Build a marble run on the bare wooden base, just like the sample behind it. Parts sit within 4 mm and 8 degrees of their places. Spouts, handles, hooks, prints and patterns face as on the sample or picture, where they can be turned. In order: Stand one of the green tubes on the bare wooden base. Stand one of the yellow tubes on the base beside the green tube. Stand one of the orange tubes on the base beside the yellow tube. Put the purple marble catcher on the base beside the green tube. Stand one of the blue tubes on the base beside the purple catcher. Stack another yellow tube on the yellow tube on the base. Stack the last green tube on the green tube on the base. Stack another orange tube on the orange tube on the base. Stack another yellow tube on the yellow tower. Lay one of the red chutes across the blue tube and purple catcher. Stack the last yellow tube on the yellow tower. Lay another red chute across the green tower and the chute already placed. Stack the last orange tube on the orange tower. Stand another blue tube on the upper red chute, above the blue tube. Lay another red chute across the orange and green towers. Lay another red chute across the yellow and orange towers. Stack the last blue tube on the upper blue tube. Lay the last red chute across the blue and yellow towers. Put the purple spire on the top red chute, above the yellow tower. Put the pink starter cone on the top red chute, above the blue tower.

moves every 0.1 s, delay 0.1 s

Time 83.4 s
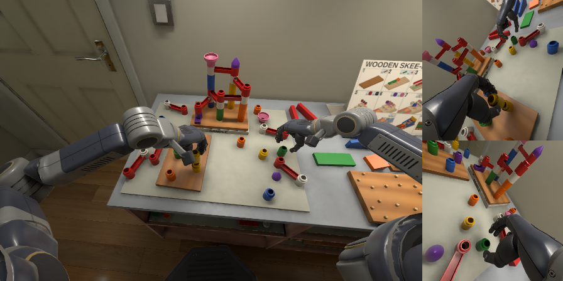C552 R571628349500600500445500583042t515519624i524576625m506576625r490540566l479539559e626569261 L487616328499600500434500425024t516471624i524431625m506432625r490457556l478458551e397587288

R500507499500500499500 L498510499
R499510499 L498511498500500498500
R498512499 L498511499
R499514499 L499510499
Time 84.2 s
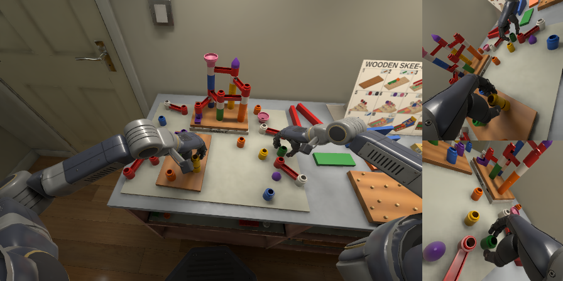C552 R571637349500600500445500583035t515522624i524573625m506573625r490540566l479539559e625574262 L487624328502600502434502425024t516471624i524431625m506433625r490457556l478458551e396593283

Rt501513498i499493499m500493498r500500498l500500498 L499509499t502475491i498514496m500512496
R499500500t500502500i500499500m500499500r500499500l500499500 L498507499t502472489i498515496m500513495
Rt501510498i500495499m500495499r500500498l500500499
Rt501517495i499491498m500491498r500500497l501500498
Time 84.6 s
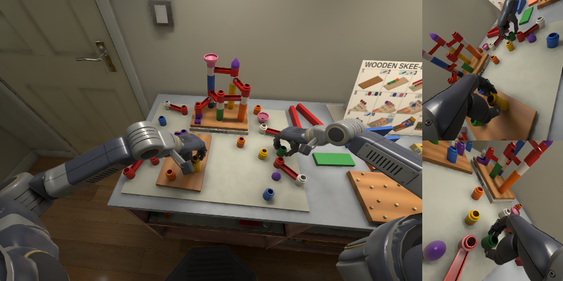C551 R571638349500600500445500583027t515527623i524570625m506570624r490540565l479539559e625574263 L487625329501600501434502425023t516470623i523431625m506433624r490457556l478458551e396594283

Rt502519494i499490498m500490497
Rt502523492i499488497m499489496r500500497l501501497
Rt502523492m499489496r500500497
Rt502525491i498486496m499486495l500500498
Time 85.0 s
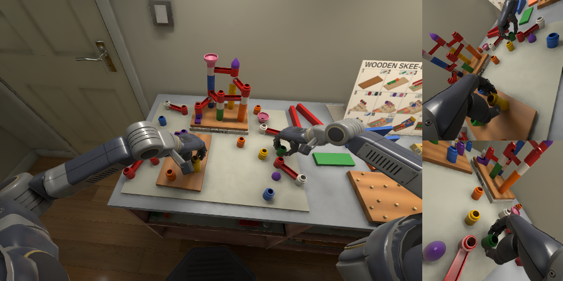C551 R571638350500600500445500583023t516530623i524568625m506568624r490540561l479540555e625574263 L487625329501600501434502425023t516470623i523431625m506433624r490457556l478458551e396594283

Rt502523492m500487496r500500497l500500498
Rt502522492i498487497m500488496l500500498
Rt501521493i499489497m500490496r500501497l500501498
Rt501518494i499491498m500491497l500501498
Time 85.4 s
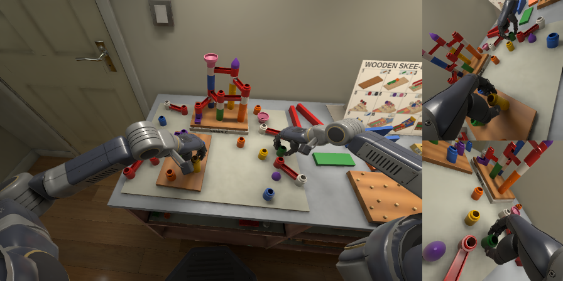C551 R571638350500600500445500583023t516529623i524567625m506567624r490540558l479540553e625574263 L487625329502600501434502425023t516470623i523431625m506433624r490457556l478458551e397594283

Rt500515496i499492498m500493498 L499505499t501486496i499508498m500507498
Rt500513496i499493498r499501499l500501499 L499502499500500500500t500499500i500501500m500501500
R499493499t501522493i498489497m500489496r499502499 L499501499t500501500i500498500m500499500
R498482499t502527490i498487496m500487495 L499500499t500502500i500497500m500497500
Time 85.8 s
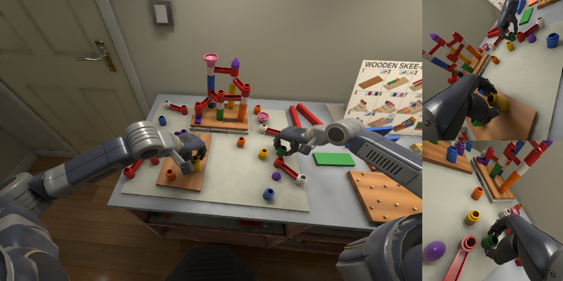C552 R571637349500600500445500583023t515529623i524567625m506567625r490542556l478541551e625573262 L487625328502600501434502425026t516472624i524430625m506432625r490457556l478458551e396594282

R489473498t503528490i498485496m500485495 L499499499t500503500i500496500m500496500
R473469497e500480514 L500497498t500508500i500494500m500493500r500501502l500501501
R458473497e497480524 L499492499t499508500i500496500m500496500r501503503l501503503e498493504
R450481497t503528489e492486532 L497484501i500499500m500497500r500502506l500501504
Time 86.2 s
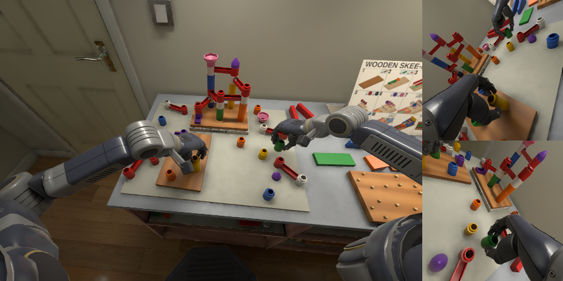C552 R560625348500600500445500583023t515529624i524567625m506567625r490543556l478542551e625566268 L487623328501600501434502425039t516479624i524424625m506425625r490459557l478460552e396593283

R446488497e488492537 L488481509r500501504l501501503
R445492497e484497540 L475486521l500499504
R444493496e480498542 L466494530r500500502l501501504
R444494496e476498543 L462500533r500500502l501501504
